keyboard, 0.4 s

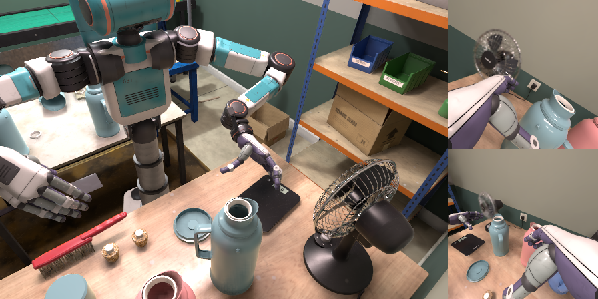R -291 458 385, 31 86 41, 80 0 -60, 93, tips 15 -10 122, 21 103 119, 4 105 123, -13 105 119, -28 101 98. L 88 593 536, -30 37 -88, -95 0 32, 93, tips 15 28 112, 21 -121 107, 4 -123 112, -13 -123 108, -30 -117 85. Camera 881, 2 67 74, 100 -3 0

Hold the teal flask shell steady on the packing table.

R> r1 w1 L> a9 f9 s37 l1 thumb 0 -2 2 index 0 2 3 middle 0 3 2 ring 0 4 3 little 1 0 1
